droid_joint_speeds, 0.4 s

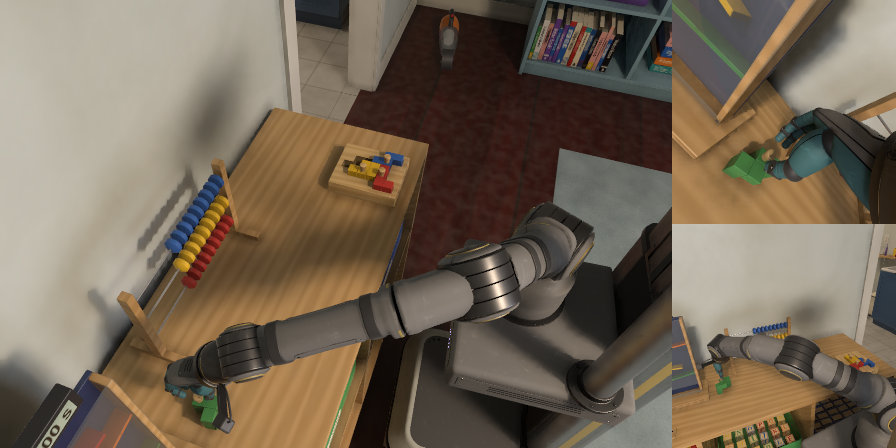R joints -61 56 -41 65 14 38 35, 568 340 78, 0 0 -100, 100 0 0, 28, tips 13 19 105, 20 60 105, 5 60 105. Torso joints 455. Base. Camera 280 563 897, 15 -59 -79, -97 -25 0

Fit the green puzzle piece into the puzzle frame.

[0.00, 0.06, 0.02, 0.03, 0.01, -0.08, 0.03, 0.65, 0.000, 0.000, 0.000, 0.000, 0.000, 0.000, 0.000, 0.000, 0.000, 0.000, 0.000, 0.000, 0.000]
